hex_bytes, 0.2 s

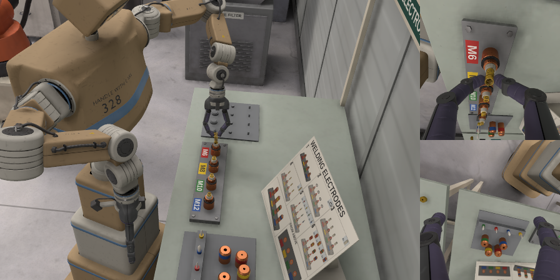R -168 969 725, 0 100 0, -12 0 99, 126, tips 0 -74 146, 0 74 147. L 63 1132 1327, 1 94 -33, 100 1 6, 10, tips 0 13 146, 0 -14 147. Base. Camera 1245, 2 66 75, 100 -4 0

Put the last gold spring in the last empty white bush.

8008008008008008000008008008008008008007CB80081981C9297F5FFF800800800800800800800800800
